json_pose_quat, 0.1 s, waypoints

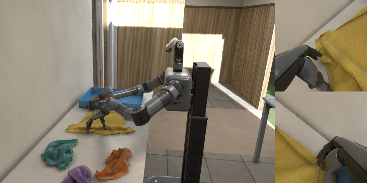R 724 -234 826, 18 0 -98, 98 -1 18, 0, tips 17 44 121, 24 57 124, 6 57 125, -13 52 121. L 584 139 851, 0 0 -100, -100 0 0, 96, tips 17 13 122, 29 -106 123, 6 -107 125, -18 -107 121. Base. Camera 187 1628 1605, 8 -95 -30, -100 -9 3
{"right": {"position": [0.724, -0.234, 0.826], "rotation": [0.063, 0.708, 0.701, 0.066], "gripper": 0.000, "thumb": [0.017, 0.044, 0.121], "index": [0.024, 0.057, 0.124], "middle": [0.006, 0.057, 0.125], "ring": [-0.013, 0.052, 0.121]}, "left": {"position": [0.584, 0.139, 0.851], "rotation": [0.001, 0.708, -0.707, -0.002], "gripper": 0.096, "thumb": [0.017, 0.013, 0.122], "index": [0.029, -0.106, 0.123], "middle": [0.006, -0.107, 0.125], "ring": [-0.018, -0.107, 0.121]}, "base": [0.000, 0.000, 0.000]}

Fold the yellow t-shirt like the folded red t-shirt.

{"right": {"position": [0.723, -0.234, 0.826], "thumb": [0.021, 0.070, 0.107], "index": [0.023, 0.039, 0.116], "middle": [0.006, 0.048, 0.120]}, "left": {"position": [0.588, 0.135, 0.847], "rotation": [-0.004, 0.707, -0.707, 0.002], "thumb": [0.017, 0.010, 0.123], "index": [0.029, -0.103, 0.124], "middle": [0.006, -0.105, 0.125], "ring": [-0.018, -0.104, 0.121]}}
